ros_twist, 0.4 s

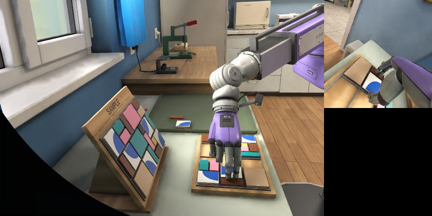R 487 541 819, 0 4 -100, 9 100 4, 54, tips 14 12 122, 24 81 123, 6 82 123, -9 31 78, -18 32 69. Base. Camera 591 1180 1205, 9 -94 -33, -100 -8 -4

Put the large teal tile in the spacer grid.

twist: {linear: {x: 0.000, y: -0.001, z: 0.022}, angular: {x: 0.00, y: 0.00, z: 0.00}}
gripper: {position: 0.055}
thumb: {thumb_x: 0.000, thumb_y: 0.000, thumb_z: 0.000}
index: {index_x: 0.000, index_y: 0.000, index_z: 0.000}
middle: {middle_x: 0.000, middle_y: 0.000, middle_z: 0.000}
ring: {ring_x: 0.000, ring_y: 0.000, ring_z: 0.000}
little: {little_x: 0.000, little_y: 0.000, little_z: 0.000}
cmd_vel: {linear: {x: 0.000, y: 0.000}, angular: {z: 0.000}}
